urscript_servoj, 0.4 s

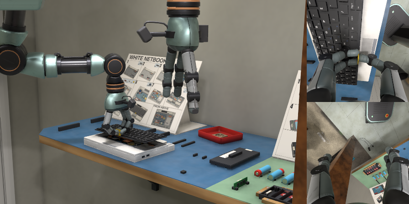R joints -32 121 128 -88 47 136, 364 -367 304, 0 0 -100, 0 100 0, 126, tips 0 -75 146, 12 74 147, -12 74 147. L joints -18 7 108 5 -87 35, 330 275 54, 5 3 -100, -84 -54 -6, 0, tips 0 8 129, 12 -5 130, -12 -5 130. Torso joints 941. Base. Camera 138 -1166 467, 21 96 -20, 98 -21 0
servoj([-0.5553, 2.1037, 2.2306, -1.5441, 0.8213, 2.3734]) # right
rq_move(0) # right
set_thumb([0.000, -0.075, 0.146]) # right
set_index([0.012, 0.074, 0.147]) # right
set_middle([-0.012, 0.074, 0.147]) # right
servoj([-0.3088, 0.1247, 1.8808, 0.0902, -1.5197, 0.6048]) # left
rq_move(255) # left
set_thumb([0.000, 0.008, 0.129]) # left
set_index([0.012, -0.005, 0.130]) # left
set_middle([-0.012, -0.005, 0.130]) # left
set_torso([0.941])
set_base([0.000, 0.000, 0.0000])

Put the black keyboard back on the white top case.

servoj([-0.5545, 2.1026, 2.2319, -1.5458, 0.8224, 2.3749]) # right
servoj([-0.3065, 0.1229, 1.8656, 0.0878, -1.5098, 0.6027]) # left
set_thumb([0.000, -0.005, 0.119]) # left
set_index([0.012, 0.006, 0.123]) # left
set_middle([-0.012, 0.007, 0.124]) # left
set_base([0.000, 0.000, -0.0002])
